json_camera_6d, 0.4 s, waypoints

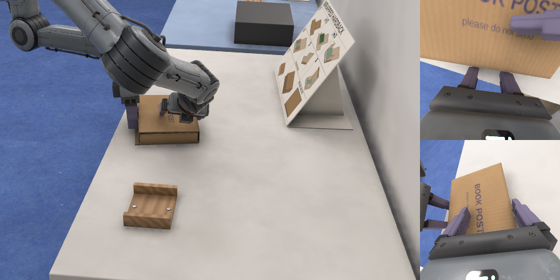R -80 -77 1446, -22 14 96, 97 11 21, 94. L -217 -58 1463, 1 86 52, 13 51 -85, 47. Base. Camera 1577, 4 -86 -51
{"right": {"position": [-0.080, -0.077, 1.446], "rotation": [0.073, -0.984, 0.165, 0.972, 0.107, 0.209], "gripper": 0.094}, "left": {"position": [-0.217, -0.058, 1.463], "rotation": [0.992, -0.078, 0.101, 0.127, 0.512, -0.849], "gripper": 0.047}, "base": [0.000, 0.000, 0.000]}

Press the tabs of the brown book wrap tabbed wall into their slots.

{"right": {"position": [-0.085, -0.074, 1.446], "rotation": [0.069, -0.983, 0.172, 0.973, 0.104, 0.206], "gripper": 0.094}, "left": {"position": [-0.219, -0.059, 1.463], "rotation": [0.993, -0.074, 0.094, 0.119, 0.513, -0.850], "gripper": 0.047}, "base": [0.000, 0.000, 0.000]}
